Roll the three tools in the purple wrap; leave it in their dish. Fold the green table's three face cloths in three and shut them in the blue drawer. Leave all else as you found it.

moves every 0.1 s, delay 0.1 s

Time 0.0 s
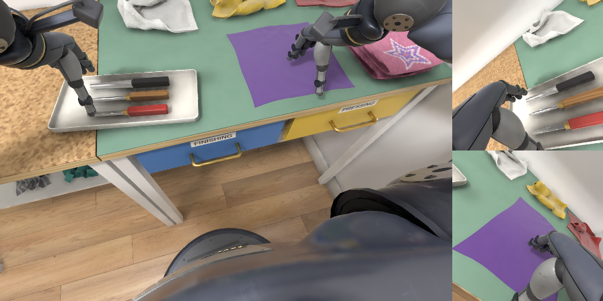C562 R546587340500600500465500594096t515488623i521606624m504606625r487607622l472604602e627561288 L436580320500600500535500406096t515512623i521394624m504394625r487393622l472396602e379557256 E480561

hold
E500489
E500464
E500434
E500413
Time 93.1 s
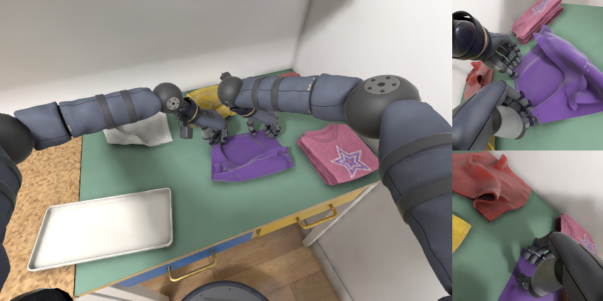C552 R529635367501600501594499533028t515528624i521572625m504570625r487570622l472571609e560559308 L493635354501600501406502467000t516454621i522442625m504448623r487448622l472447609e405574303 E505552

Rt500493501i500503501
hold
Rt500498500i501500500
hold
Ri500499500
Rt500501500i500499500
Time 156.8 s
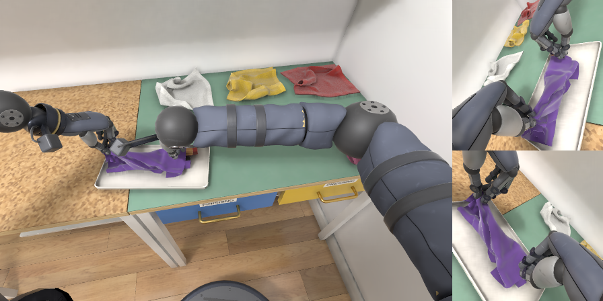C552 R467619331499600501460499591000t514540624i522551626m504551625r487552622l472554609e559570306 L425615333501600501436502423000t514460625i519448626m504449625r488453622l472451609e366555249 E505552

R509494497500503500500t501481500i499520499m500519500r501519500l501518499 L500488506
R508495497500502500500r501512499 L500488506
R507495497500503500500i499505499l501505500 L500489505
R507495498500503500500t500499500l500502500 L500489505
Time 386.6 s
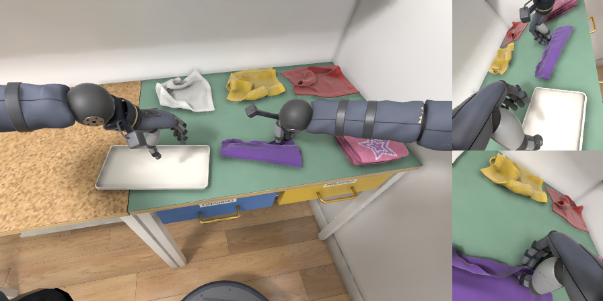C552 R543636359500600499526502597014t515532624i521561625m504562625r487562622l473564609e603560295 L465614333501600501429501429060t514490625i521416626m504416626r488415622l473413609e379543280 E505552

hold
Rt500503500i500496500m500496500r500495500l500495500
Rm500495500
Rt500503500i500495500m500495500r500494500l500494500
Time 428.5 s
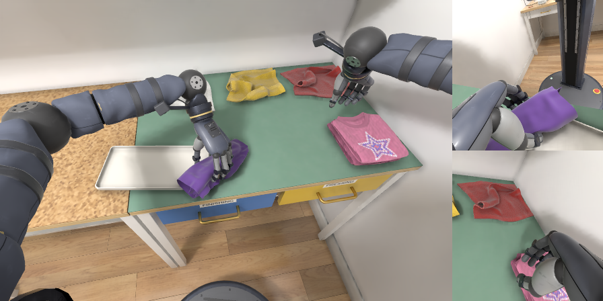C553 R582607372492600499570506571021t515529624i521565625m504565626r487565621l472567610e613546287 L486628325479595477430502571053t516487625i521419625m504419625r488420621l473423609e420573310 E505552

L475499506501518500500
L472499506502518499500
L469499506502518497500e490492498
L466499506502518496500
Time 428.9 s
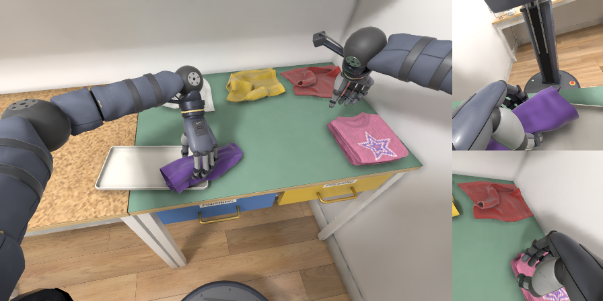C553 R582607372492600499570506571021t515529624i521565625m504565626r487565621l472567610e613546287 L474628328476596485452501588053t516487625i521419625m504419625r488420621l473423609e418571309 E505552

L464499507502517495500
L463499508502517495500e482490494
L462499510501518497500e486480497
L463500511501518499500e492477500
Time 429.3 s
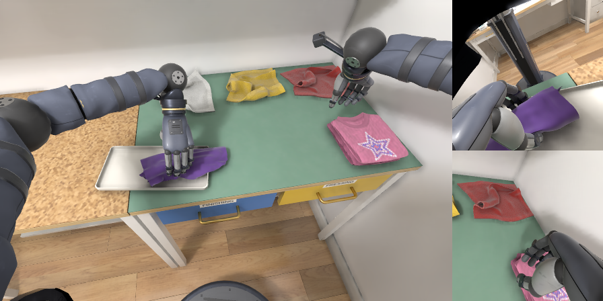C552 R582607372492600499570506571021t515529624i521565625m504565626r487565621l472567610e613546287 L459628332481598494477502597053t516487625i521419625m504419625r488420621l473423609e411566307 E505552

L466501513500517501500e496479500
L469502514500516502500e502481503
L474502513500514503500e504484503
L478502511501512502500e501490501
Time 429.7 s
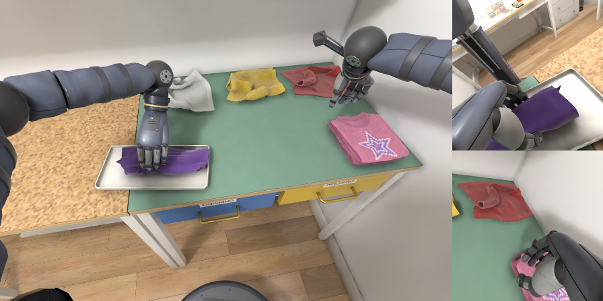C553 R582607372492600499570506571021t515529624i521565625m504565626r487565621l472567610e613545287 L444628338479598499502502600053t516487625i521419626m504419625r488420621l473423609e410557308 E505552

L483503507501508500500e498495499
L487504503500503498500
L492506497500498495500
L495509492500493493500
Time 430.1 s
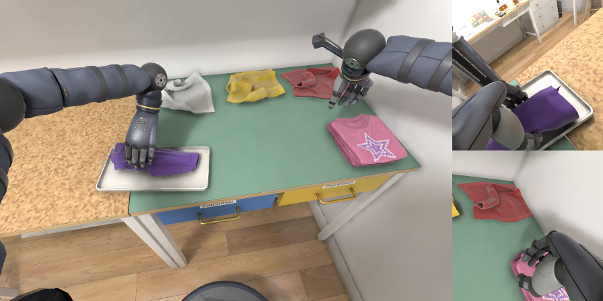C552 R582609372492600499570506571021t515529624i521565625m504565626r487565621l472567610e613546287 L437632340479598501511501599053t516487625i521419626m504419625r488420621l473423609e409559308 E505552

L497507490500491493500
L497507490500491493500
L498506491500492494500
L499504492501493496500
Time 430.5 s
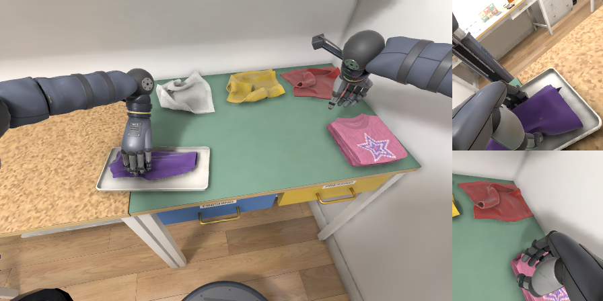C553 R582609372492600499570506571021t515529624i521565625m504565626r487565621l472567610e613546287 L436635336490599499499501600053t516487625i521419626m504419625r488420621l473423609e403561303 E505552

L500502495501496498500
L500501498500499499500
hold
hold
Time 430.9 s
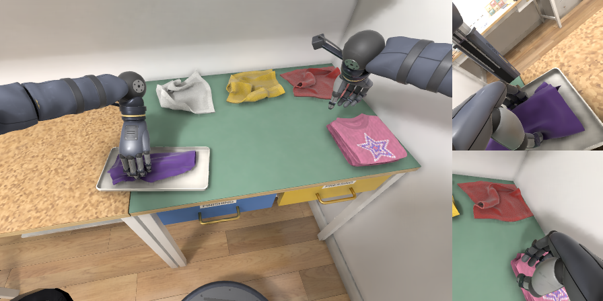C552 R582609372492600499570506571021t515529624i521565625m504565626r487565621l472567610e613546287 L436636334494600499493501600053t516487625i521419626m504419625r488421621l473423609e399562301 E505552

Re500505499 L500498498506500502500e493499495
L501495497512500504500
L501492497514501506500
L501490498515501506500
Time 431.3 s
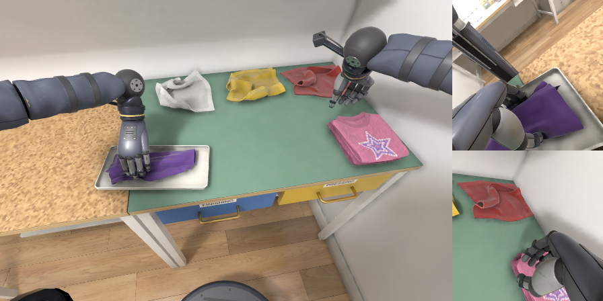C553 R582607372492600499570506571021t515529624i521565625m504565626r487565621l472567610e613545287 L436633334490599510493489599053t516487625i521419626m504419625r488421621l473423609e395558298 E505552

L501490499516501507500
L501491500517502507500
L501491500517502507500
L501492500517502507500
